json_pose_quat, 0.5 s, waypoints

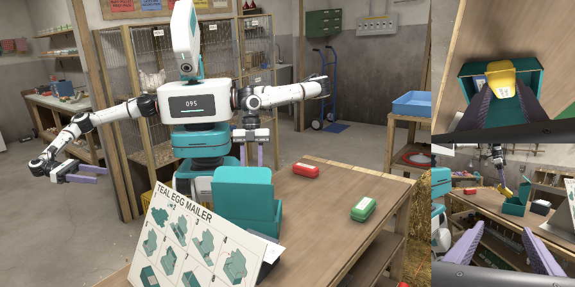R 420 -337 182, 0 98 -18, 100 0 0, 72. L 411 259 165, 35 -3 -94, 6 100 0, 47. Base. Camera 1435 332 671, -92 -18 -34, -15 98 -10
{"right": {"position": [0.420, -0.337, 0.182], "rotation": [0.454, -0.542, -0.542, -0.453], "gripper": 0.072}, "left": {"position": [0.411, 0.259, 0.165], "rotation": [0.177, 0.031, 0.984, -0.008], "gripper": 0.047}, "base": [0.000, 0.000, 0.000]}

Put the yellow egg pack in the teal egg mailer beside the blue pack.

{"right": {"rotation": [0.455, -0.542, -0.543, -0.453]}, "left": {"position": [0.487, 0.250, 0.129], "rotation": [0.176, 0.063, 0.982, -0.012], "gripper": 0.044}}
